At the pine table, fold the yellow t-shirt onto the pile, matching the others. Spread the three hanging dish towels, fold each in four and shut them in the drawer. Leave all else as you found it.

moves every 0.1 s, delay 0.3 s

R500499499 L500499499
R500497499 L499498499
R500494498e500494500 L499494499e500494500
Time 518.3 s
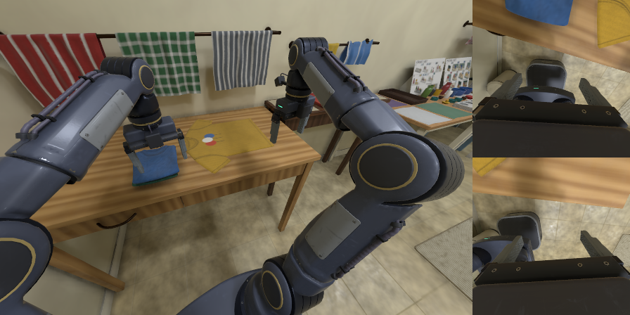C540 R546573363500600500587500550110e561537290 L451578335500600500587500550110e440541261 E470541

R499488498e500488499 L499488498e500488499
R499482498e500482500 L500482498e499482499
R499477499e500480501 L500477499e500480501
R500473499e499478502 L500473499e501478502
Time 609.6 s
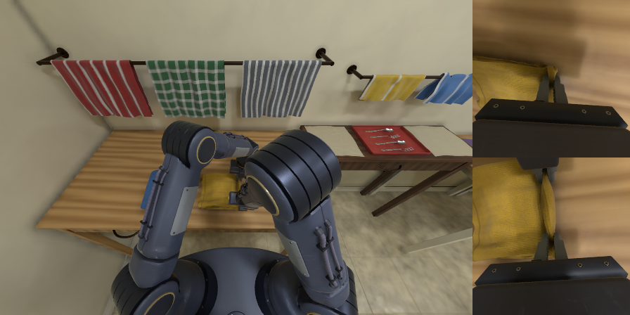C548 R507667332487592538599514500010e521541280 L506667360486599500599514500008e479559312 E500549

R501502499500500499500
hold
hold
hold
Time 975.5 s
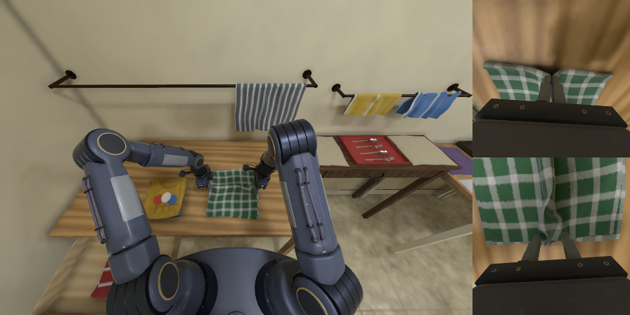C548 R528685359479598500500500600040e535561316 L468684358517598500500500600004e421570317 E500549

R507502499e501503503
R506503499e502503503
R505503499e503503503
Re502502502
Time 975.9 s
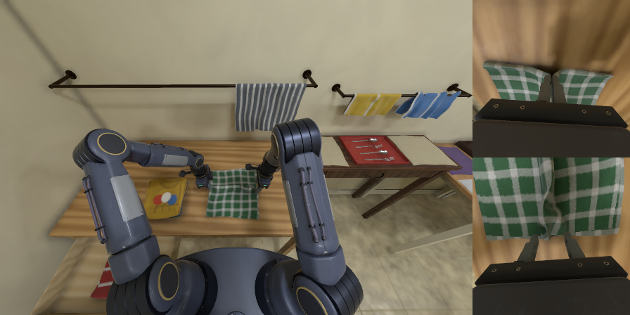C548 R531684359479598500500500600049e537560316 L468684358517598500500500600004e421571317 E500549

R501500499
hold
hold
R500502497500500500497
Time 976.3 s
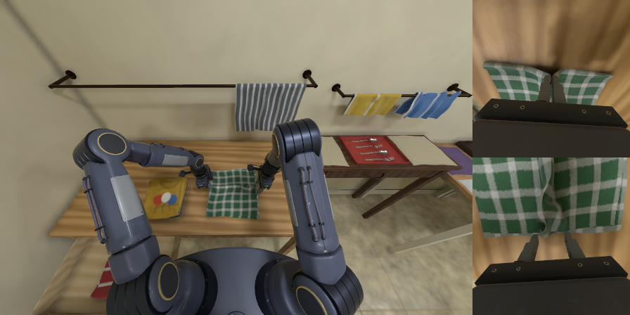C548 R532685359479598500500500600049e538561317 L468684358517598500500500600004e421571317 E500549

R499505495500500500493
R498507494
R498507496
R498508497
R497509498
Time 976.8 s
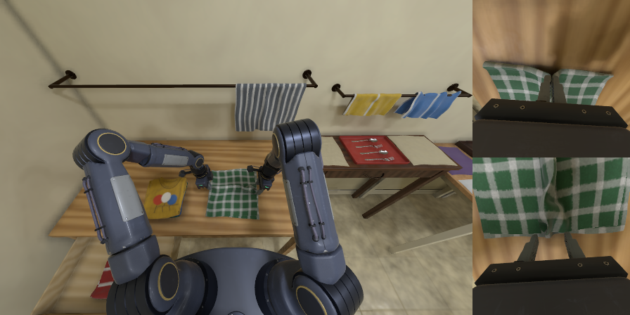C548 R532686358479598500500500600049e538562317 L468684359517598500500500600004e421570317 E500549

R497510499
R498510499
R499506499
hold
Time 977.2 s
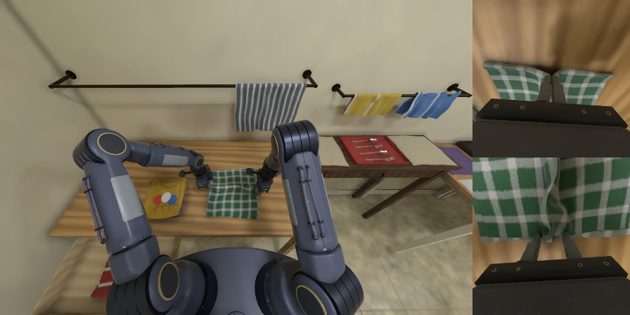C548 R531690357479598500500500600042e538564319 L468684359517598500500500600004e421570317 E500549

R500501499500500500492
hold
hold
hold
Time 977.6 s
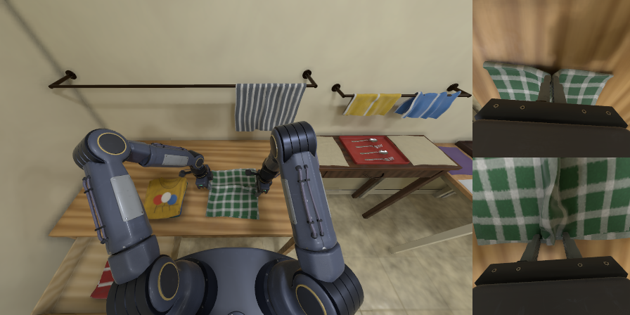C548 R530692357479598500500500600042e538565320 L468684359517598500500500600004e421570317 E500549

R500501499501500500494
hold
hold
hold
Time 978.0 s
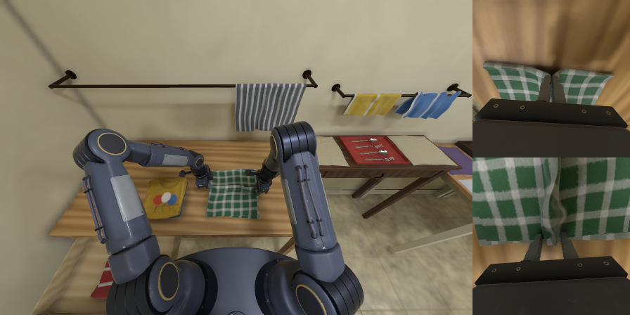C548 R530692357479598500500500600029e538566320 L468684359517598500500500600004e421571317 E500549

R500501500500500501493
hold
hold
hold
R500501499501500500494
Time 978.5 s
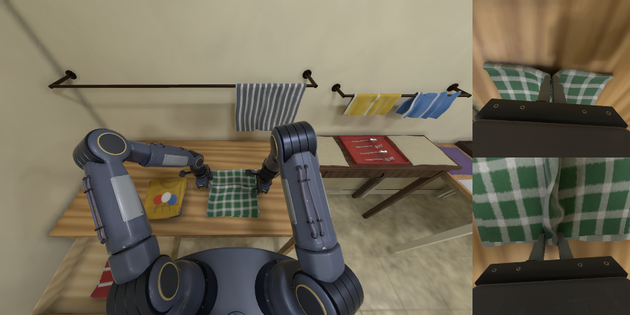C548 R530692357479598500500500600022e538565320 L468684359517598500500500600004e421571317 E500549

hold
hold
hold
R500501499500500500495
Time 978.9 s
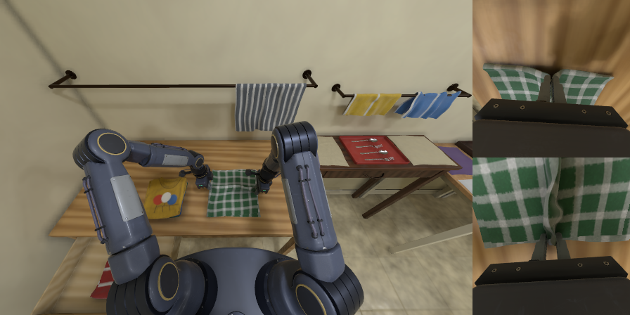C548 R530692357479598500500500600016e538565321 L468684359517598500500500600004e421571317 E500549

hold
hold
hold
R501501499500500500494
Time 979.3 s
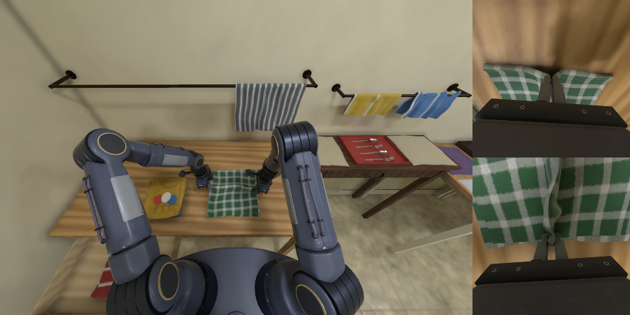C548 R530692357479598500500500600011e538565320 L468684359517598500500500600004e421571317 E500549

R501501499500500500494
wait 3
R500501499500500500490
hold
hold
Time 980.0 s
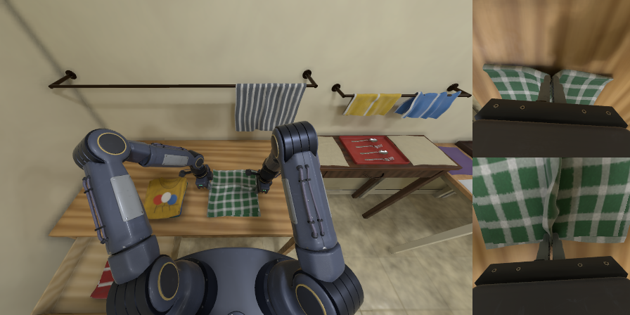C548 R530692357479598500500500600005e539565320 L468684359517598500500500600004e421571317 E500549

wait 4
R501498499 L500498499
R501495499 L501497499
R501491499e494496496 L501495499
R500488499e494494494 L501493499
R501487499 L500492499
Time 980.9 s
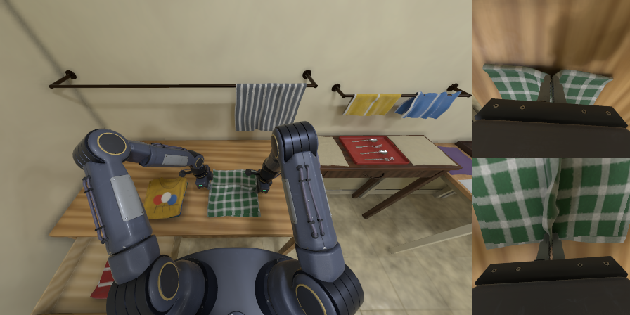C548 R530692357479598500500500600004e538565320 L468684359517598500500500600004e421570317 E500549

R501486499 L501492499
R501485499 L501492499
R501485500 L501492499
R501486500 L501492499
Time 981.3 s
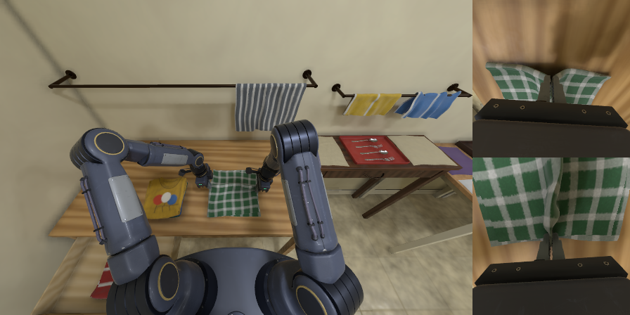C548 R531688357479598500500500600004e537562318 L468681359517598500500500600004e420569316 E500549

R501486499 L501492499
R501485499 L501492499
R501485499 L501491499
R501487500 L501492499
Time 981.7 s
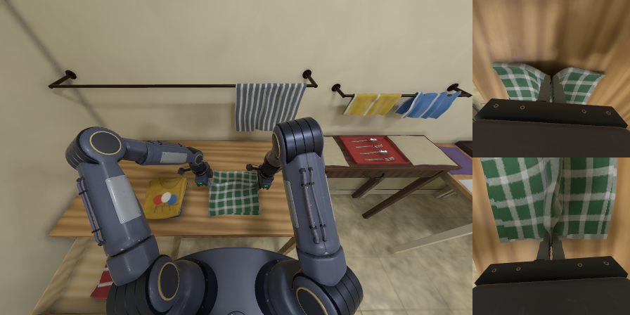C548 R531683357479598500500500600004e537559315 L468679359517598500500500600004e420567315 E500549

R501489500 L500494499
R501491500 L500495499
R500493499
R500496499 L501498499
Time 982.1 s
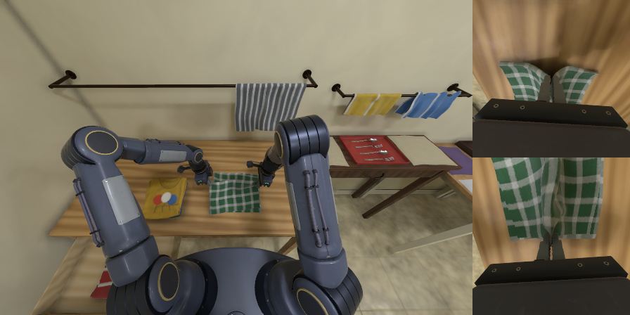C548 R531676357479598500500500600004e537555312 L469675359517598500500500600004e420565313 E500549

hold
hold
hold
hold
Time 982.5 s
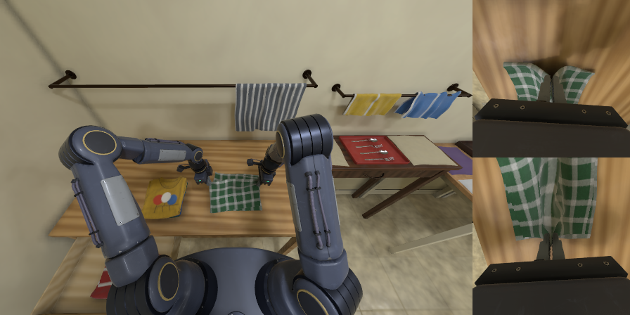C548 R531674358479598500500500600004e537554310 L469674359517598500500500600004e420565313 E500549

hold
R500500499
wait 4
R501496499 L500495499
R501492499 L500490499
R500488499e495495494 L500485498
R500486499 L501482498
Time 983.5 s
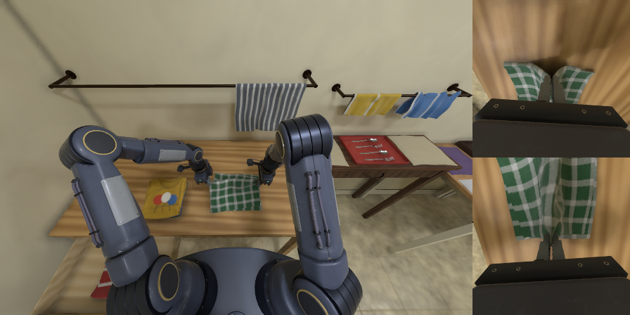C548 R531674358479598500500500600004e537554310 L469674359517598500500500600004e420565313 E500549

R500483500 L501479499e497493492
R501481500 L501478499e496493491
R501481500 L500478499
R501481499 L500478499
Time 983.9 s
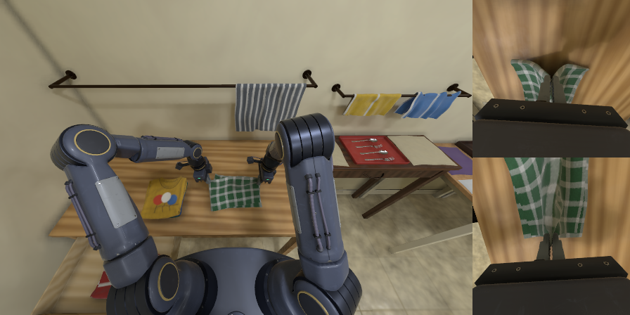C548 R531669358479598500500500600004e536552308 L469668358517598500500500600004e420562310 E500549

R500481499 L500477499
R501481499 L500477498
R500481500 L500477499
R500480499 L500478499
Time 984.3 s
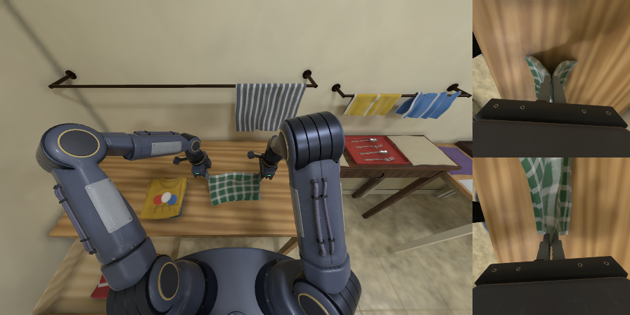C548 R531662358479598500500500600004e537548303 L469660358517598500500500600004e419558306 E500549

R500480499501500500500 L500478499
R500480499 L500478498501500500500
R498480499501500500500e497493488 L498478498
R496480499502500500500 L496478498502500500500
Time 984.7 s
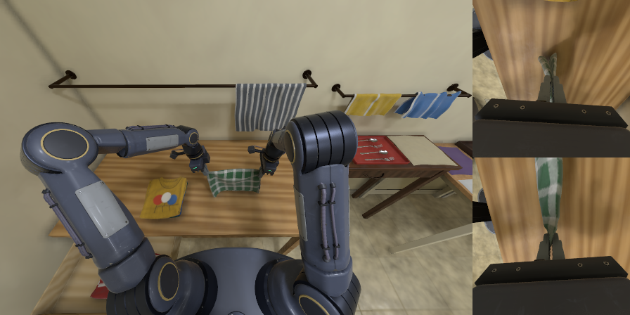C548 R531654358479598500500500600004e538545299 L468651358517598500500500600004e419554302 E500549

R494480498 L494478498502499500500
R493480498502501500500 L493479498502499500500
R493481498 L493481499502500500500e495496489
R494483498502500500500 L493483499
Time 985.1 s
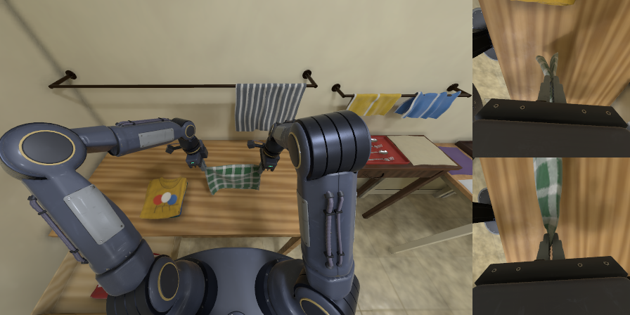C548 R530645358479598502500498600004e538542294 L467641358518598502500498600004e419550297 E500549

R495487498 L495487499501500500500
R496491499501500500500 L497490499
R499495499
hold
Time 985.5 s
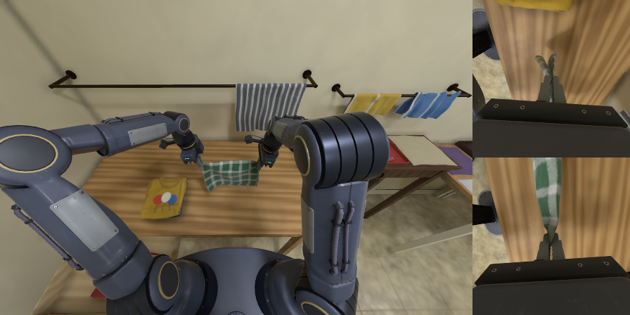C548 R527638358479598505501495600004e538539289 L464633358518598505499495600004e418548292 E500549

hold
hold
L500499498
hold
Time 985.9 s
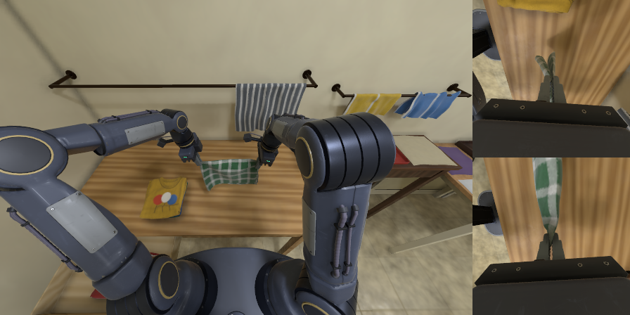C548 R526636357479598505501495600004e538538287 L464632358518598505499495600004e418547290 E500549

hold
hold
hold
hold
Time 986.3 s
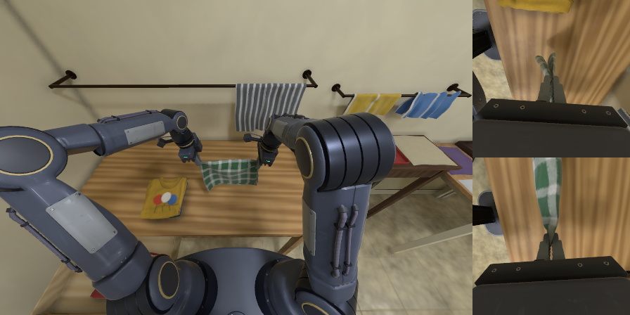C548 R526636357479598505501495600004e538538287 L464631358518598505499495600004e418547290 E500549

hold
hold
B497502500
B488507500
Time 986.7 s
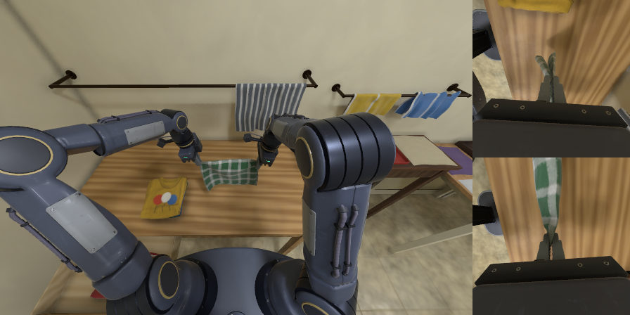C548 R526636357479598505501495600004e538538287 L464631358518598505499495600004e418547290 E500549

B476513500
L499498496501500500500 B464519499
B454524499
B446529499
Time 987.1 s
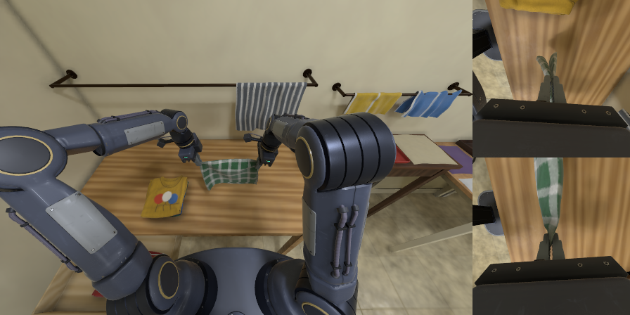C549 R526637357479598505501495600004e538538287 L463632357517598505499496600004e418547290 E500549

B444531500
B443531500
B445530499
B450527499
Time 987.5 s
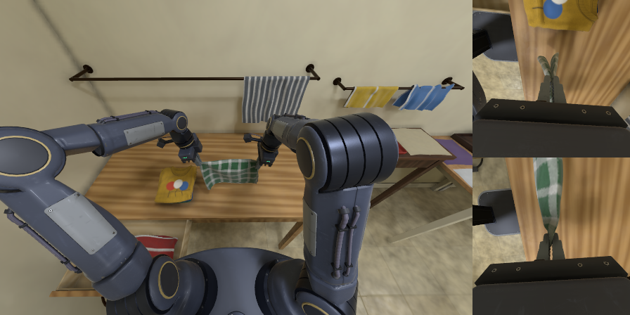C548 R526636357479598505501495600004e540538290 L464631357517598505499495600004e419547292 E500549

B459522499
B469517500
B482510500
hold
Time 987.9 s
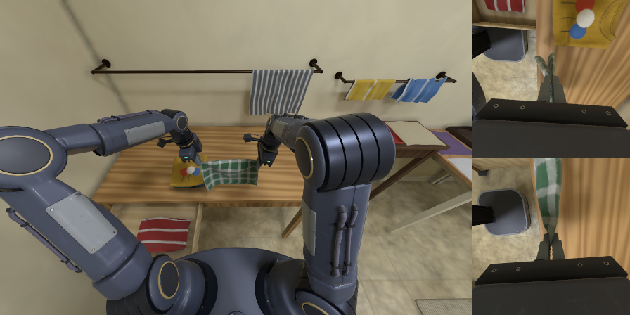C548 R526636358479598505501495600004e540538290 L464631358518598506499495600004e419547293 E500549

hold
hold
hold
hold
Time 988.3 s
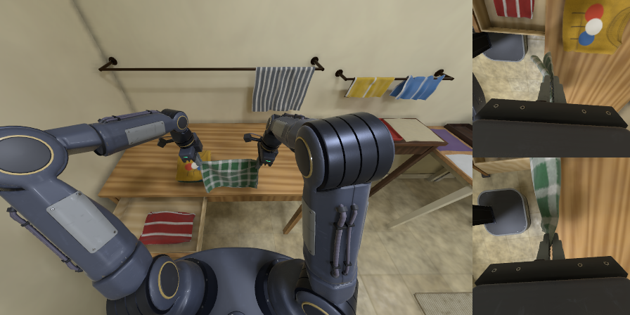C548 R526636358479598505501495600004e538538288 L464631358517598506499495600004e418547291 E500549

hold
hold
hold
hold
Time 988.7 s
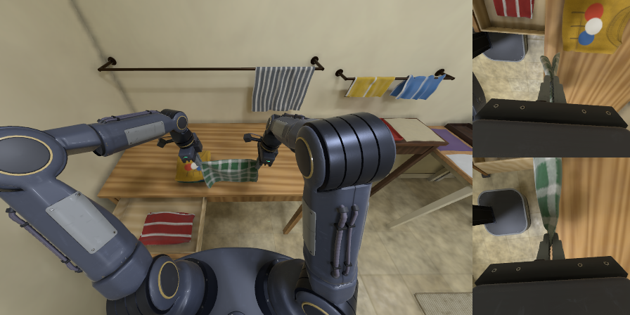C548 R526636357479598505501495600004e538538287 L464631358517598505499495600004e418547290 E500549

hold
hold
hold
hold
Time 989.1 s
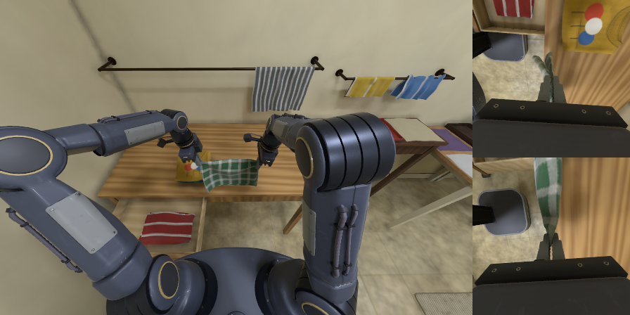C548 R526636357479598505501495600004e538538287 L464631358517598505499495600004e418547290 E500549

hold
hold
hold
hold
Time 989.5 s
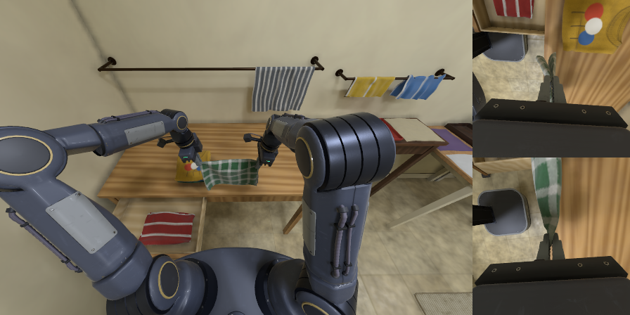C548 R526636357479598505501495600004e538538287 L464631358517598505499495600004e418547290 E500549

hold
hold
hold
hold
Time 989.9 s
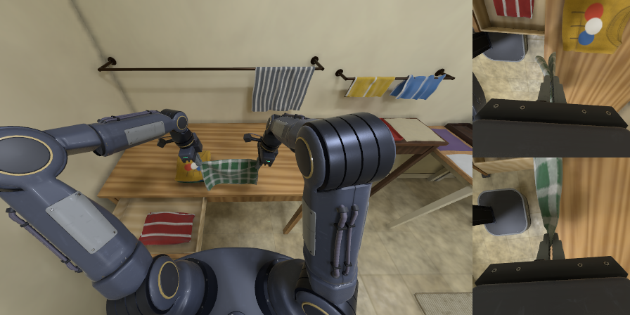C548 R526636357479598505501495600004e538538287 L464631358517598505499495600004e418547290 E500549

hold
hold
hold
hold
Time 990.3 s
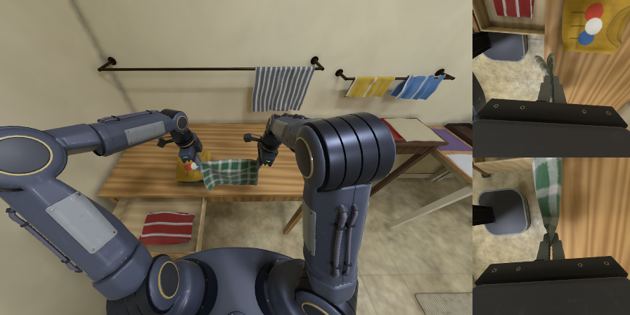C548 R526636357479598505501495600004e538538287 L464631358517598505499495600004e418547290 E500549

hold
hold
hold
hold
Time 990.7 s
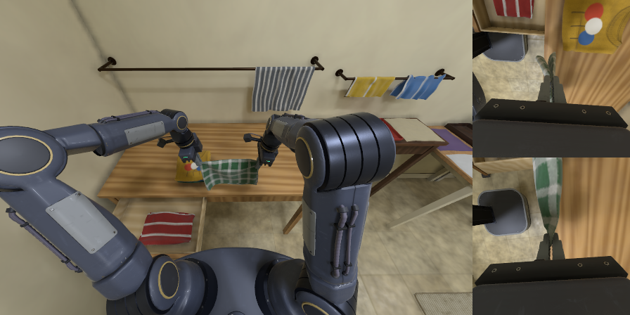C548 R526636357479598505501495600004e538538287 L464631358517598505499495600004e418547290 E500549

hold
hold
R496499497 L496499497
R491499495 L491499495
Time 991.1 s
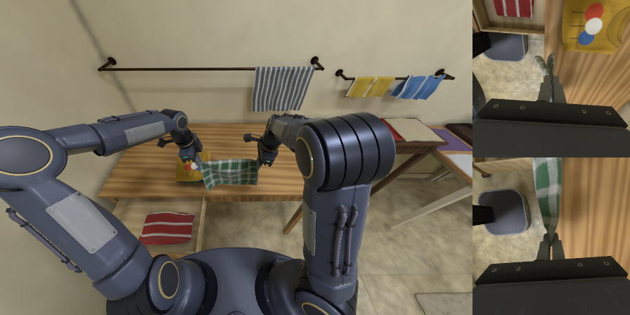C548 R526636357479598505501495600004e538538287 L464631358517598505499495600004e418547290 E500549

R484499493501500500500 L484499493
R481500492 L480500492501500500500
R477501491 L477501491
R476501491501500500500 L476501491
R475501491 L475501491
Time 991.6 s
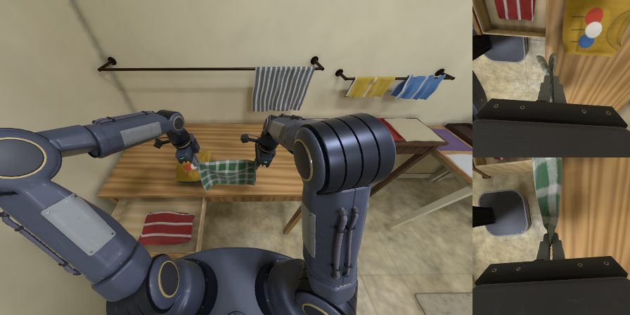C548 R523636356479598506501495600004e537538286 L460631356517598505499495600004e417546287 E500549

R476501491e486502493 L476501491501500500500
R476502491e484502494 L476502491
R475502491501500500500 L475502492
R475502492 L475502492
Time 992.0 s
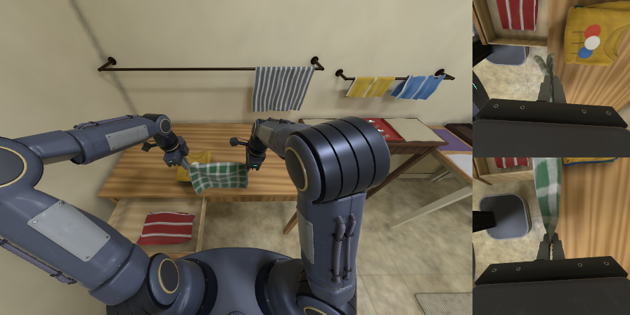C548 R513637353479598507501494600004e533538283 L450632353518598506499494600004e415544281 E500549

R476503493 L476503492
R476503493501501501500 L476503492501500501500
R476503493 L476503493
R476502493 L476503494501499500500
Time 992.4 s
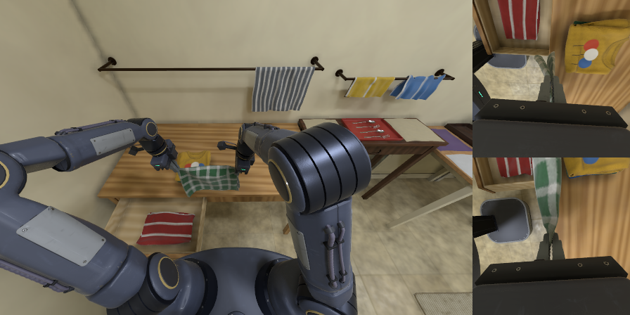C548 R502638350480598507501493600004e527538281 L440633350518598507499493600004e413543276 E500549

R476503495501500500500e484506496 L476503495
R476504495e482507496 L476504495
R475505495501500500500 L475504495
R475505495 L475505495501500501500
